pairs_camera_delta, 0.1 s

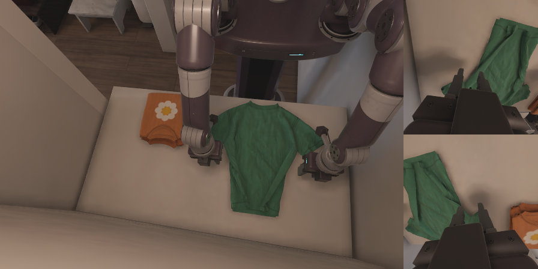R 32 82 826, 21 37 90, -97 -6 25, 34. L 335 118 783, -3 36 93, -99 -14 2, 34. Base. Camera 916, -9 -34 -94

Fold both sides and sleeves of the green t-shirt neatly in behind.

R: position x=-13 y=-25 z=+10 rotation rx=+2.1 ry=-2.2 rz=+0.6 | L: position x=+20 y=-21 z=+5 rotation rx=+1.5 ry=+2.5 rz=-1.0 | base forward=+0 left=+0 turn_left=+0.0
